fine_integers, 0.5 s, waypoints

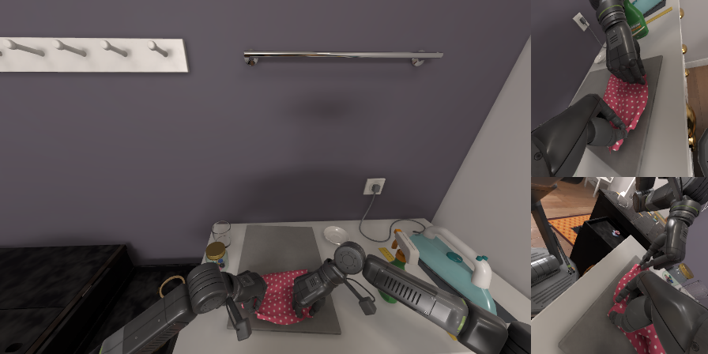R 382 -102 240, 0 1 -100, -23 97 1, 9, tips 15 29 125, 15 63 126, 7 44 74, -10 40 66, -21 39 60. L 380 46 263, 1 -2 -100, -70 72 -2, 0, tips 15 -39 126, 16 -53 126, 7 -45 63, -10 -43 56, -22 -42 51. Base. Camera 93 4 822, 90 4 -44, 4 -100 0
38215,-10163,23953,-3559,31160,94,926,1505,2908,12474,1520,6296,12637,651,4371,7414,-979,4028,6610,-2142,3935,5976,37992,4561,26308,-11777,29056,-332,0,1473,-3940,12554,1647,-5286,12598,661,-4487,6265,-973,-4342,5560,-2196,-4155,5106,0,0,0

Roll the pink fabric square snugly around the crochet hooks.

38109,-9825,23658,-3572,31274,7,3,1504,3712,12409,1664,5008,12535,643,4368,7285,-984,4036,6529,-2123,3937,5984,38017,4540,26303,-11775,29053,-322,0,1634,-5815,11867,1908,-3548,11940,661,-4407,6322,-982,-4367,5540,-2128,-4074,5185,-61,-20,4
